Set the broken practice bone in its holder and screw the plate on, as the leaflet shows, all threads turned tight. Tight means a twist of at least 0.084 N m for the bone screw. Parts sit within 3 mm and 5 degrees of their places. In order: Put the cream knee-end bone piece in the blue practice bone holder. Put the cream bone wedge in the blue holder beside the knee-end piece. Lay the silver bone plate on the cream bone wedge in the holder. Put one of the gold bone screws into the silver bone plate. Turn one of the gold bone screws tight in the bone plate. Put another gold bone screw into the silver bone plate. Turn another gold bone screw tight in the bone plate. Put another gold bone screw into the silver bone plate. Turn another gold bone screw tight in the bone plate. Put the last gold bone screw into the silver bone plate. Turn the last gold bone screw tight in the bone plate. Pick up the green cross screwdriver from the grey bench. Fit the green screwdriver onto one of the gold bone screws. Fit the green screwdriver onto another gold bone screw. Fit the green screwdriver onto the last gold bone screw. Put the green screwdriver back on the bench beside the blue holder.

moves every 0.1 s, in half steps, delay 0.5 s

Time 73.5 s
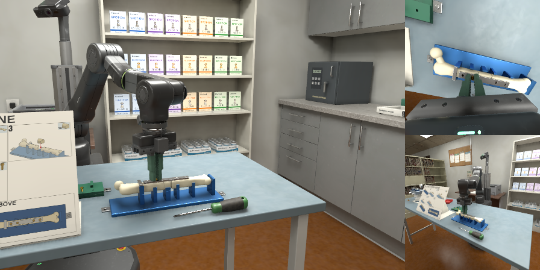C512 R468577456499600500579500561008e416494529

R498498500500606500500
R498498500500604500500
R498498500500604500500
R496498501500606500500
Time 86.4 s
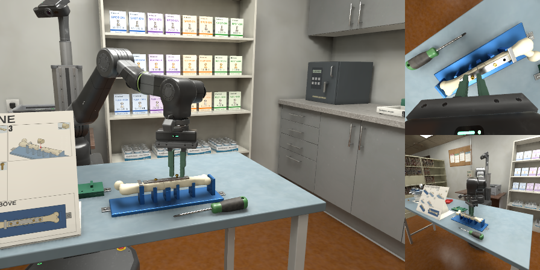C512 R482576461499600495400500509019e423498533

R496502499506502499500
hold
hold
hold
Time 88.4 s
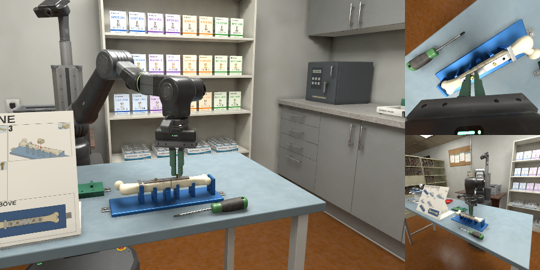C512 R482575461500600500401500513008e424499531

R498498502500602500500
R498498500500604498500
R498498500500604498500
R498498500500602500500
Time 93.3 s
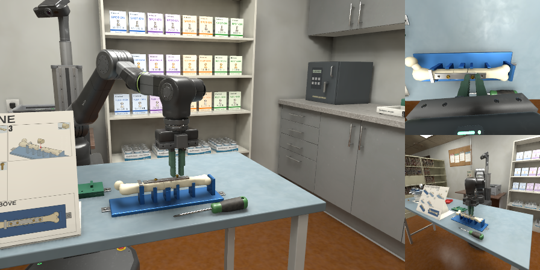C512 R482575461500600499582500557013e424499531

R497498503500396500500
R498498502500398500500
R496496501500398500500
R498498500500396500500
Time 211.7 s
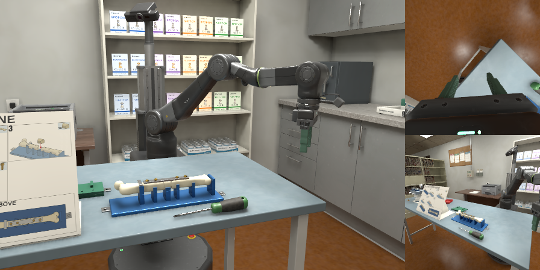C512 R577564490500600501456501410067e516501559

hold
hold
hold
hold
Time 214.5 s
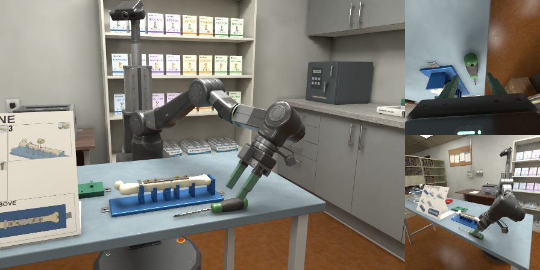C512 R520582446445582484528500404067e503523532

R498510500
R496510501500498500495
R496510501
R496508501500498498500
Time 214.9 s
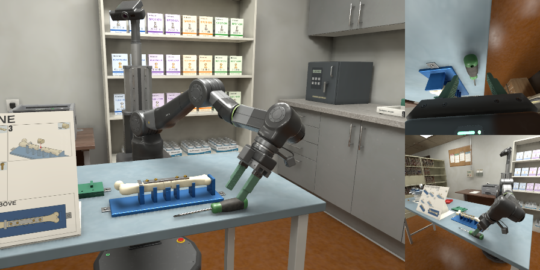C512 R520583446445582483529500404067e503523532

R494510501
R494508501
R496508499500500500493
R494508499
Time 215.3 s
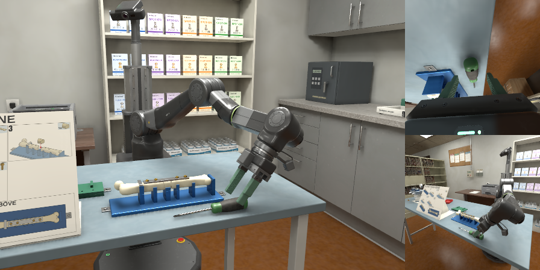C512 R520586446445582482531500405067e503522532

R494510501
R494510501500500500496
R496510501
R494508499
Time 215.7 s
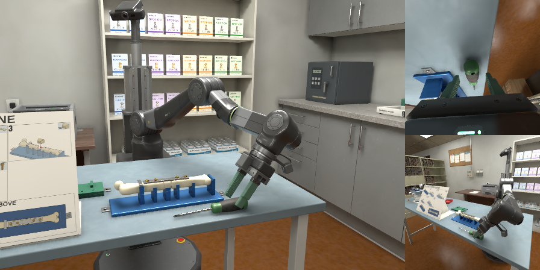C512 R520588445446582482532500405055e503522532

R494506501
R496504501
hold
hold
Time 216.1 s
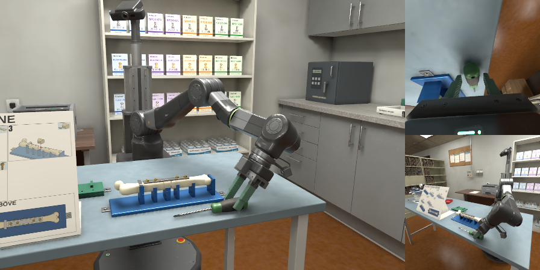C512 R519591445445582482532500405051e503523532

hold
R498498500500500500460
R498498500500500500460
R498498502500500500460
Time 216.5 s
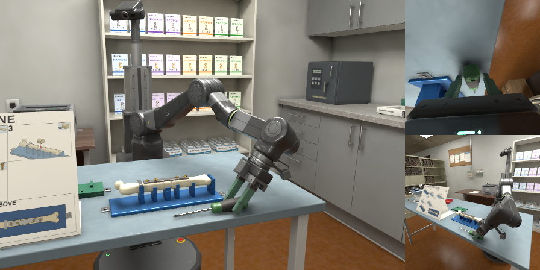C512 R519592445445582482532500405051e503523531

hold
R498498502500500498462
hold
R498490500
R498472500501502496500
R498452502503502487500
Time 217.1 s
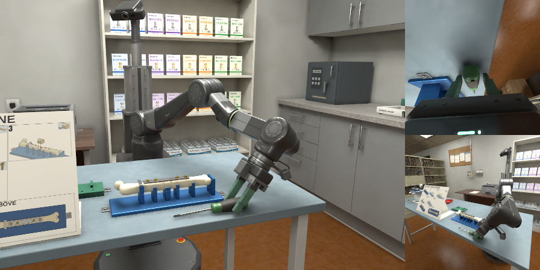C512 R519592445445582482532500405033e503523531

R499440504507502476500
R499434506510504469500
R498432509511506467500
R496434509511506465500
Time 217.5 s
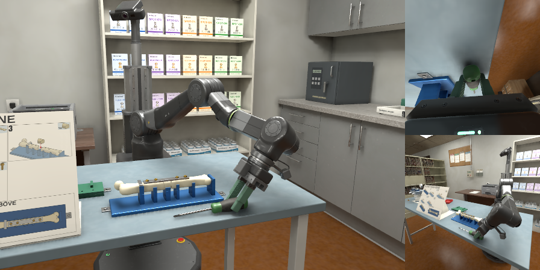C512 R519591445446582482532500405033e502522532

R494434509509504465500
R490432510509504465500
R488432513509504465500
R484434512509506465500
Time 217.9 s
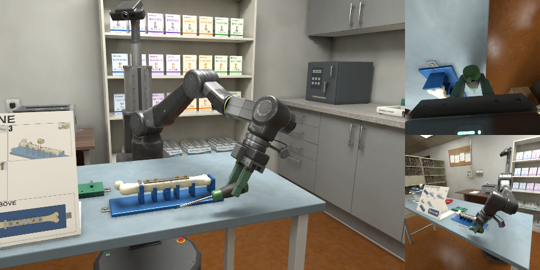C512 R519580446459590487530500404033e497514532

R483436514509506465500
R479436515509504465500
R477436515507504466500
R473438518507504466500
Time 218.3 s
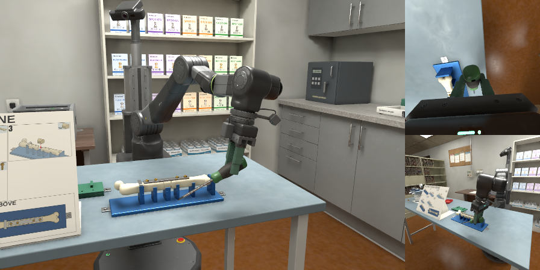C512 R518564448488599496526500403033e485499535

R469440519507504466500
R467442519507504466500
R464444522507506466500
R460448523507506466500
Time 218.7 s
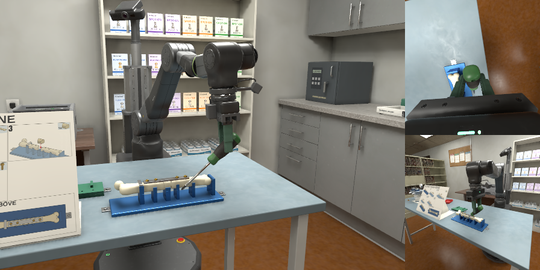C512 R514550451514599503522500402033e474489538

R456452524507504464500
R454458524507504464500
R450468525505504466500
R452486525505504468500
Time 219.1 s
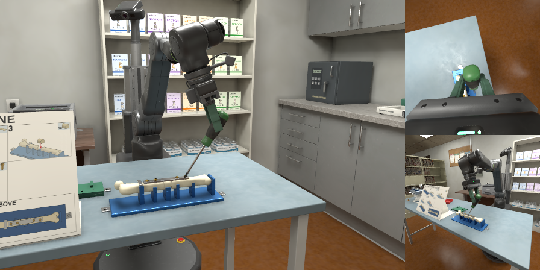C512 R508538454539592507518500402033e462480542

R463510520504504469500
R476528513503504475500
R489532506503502487500
R498524502
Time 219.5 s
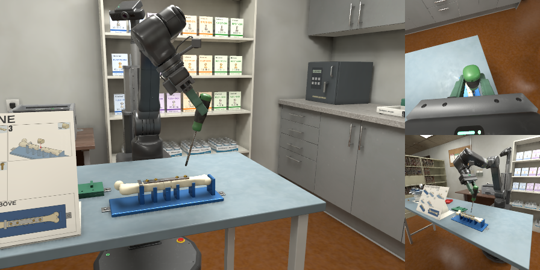C512 R498528459563577509515500401033e450474548

R500512502
R501502504
hold
hold
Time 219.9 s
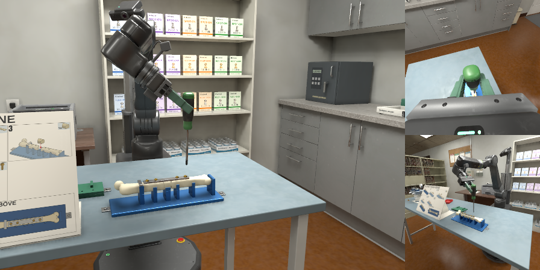C512 R491531463578562509511500401033e444473549

hold
hold
R503498503
hold
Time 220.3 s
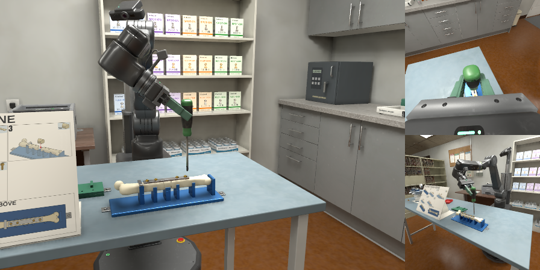C512 R491534463578562509512500401033e444473548

hold
hold
hold
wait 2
R497498503498498498500
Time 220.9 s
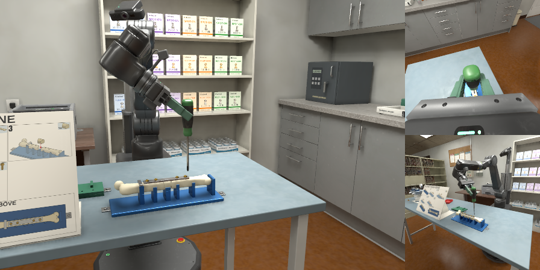C512 R491534463578562509512500401033e444473548

R493500504496498499500
hold
hold
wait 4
R497504503500502502500
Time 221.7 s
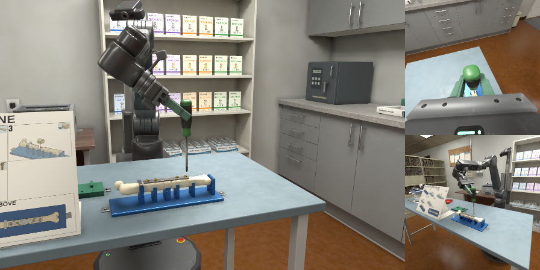C512 R490534463578562509512499401033e444473549

R495510503500504502500
R495510503500504502500
R498508500
R500506500
R500506502
R501506504
R499506504
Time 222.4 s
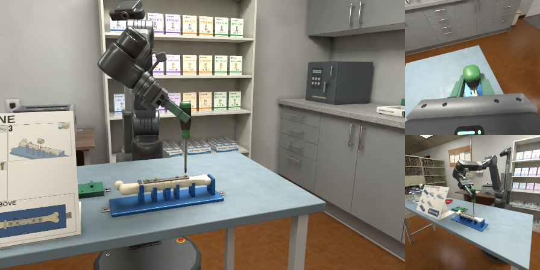C512 R490536463578562508511499401033e443472549

hold
R498502502500502502500
R500502500500512502500
R500502500500524502500
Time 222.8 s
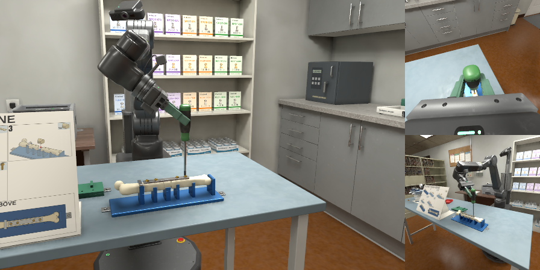C512 R489538463578563507510499401033e443473549

R500502500500530502500
R500502500500532502500
R500502500500534502500
R498502500500534502500
